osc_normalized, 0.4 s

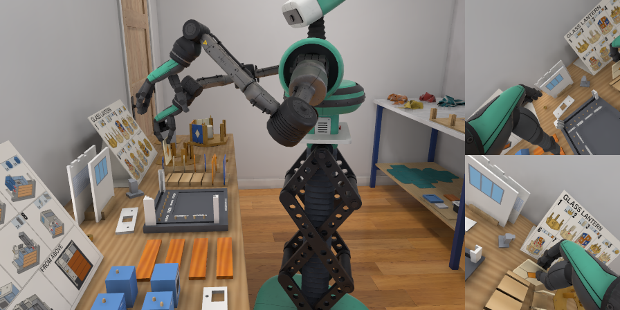R 530 161 163, 0 0 -100, 98 18 0, 0, tips 15 39 124, 23 52 125, 7 53 125, -10 40 59, -21 39 54. L 398 447 336, -1 0 -100, -99 -14 1, 96, tips 15 12 123, 21 -106 124, 4 -106 125, -13 -107 122, -28 -104 102. Base. Camera -20 1393 513, 23 -93 -30, -97 -23 -2

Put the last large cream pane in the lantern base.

[-0.002, 0.005, 0.129, 0.000, 0.000, 0.000, 1.00, 0.000, 0.000, 0.000, 0.000, 0.000, 0.000, 0.000, 0.000, 0.000, 0.001, 0.009, -0.020, -0.002, 0.007, -0.013, 0.000, 0.000, 0.000, 0.000, 0.000, 0.000, -1.00, 0.000, 0.000, 0.000, 0.000, 0.000, 0.000, 0.000, 0.000, 0.000, 0.000, 0.000, 0.000, 0.000, 0.000, 0.000, 0.000, 0.000, 0.000]
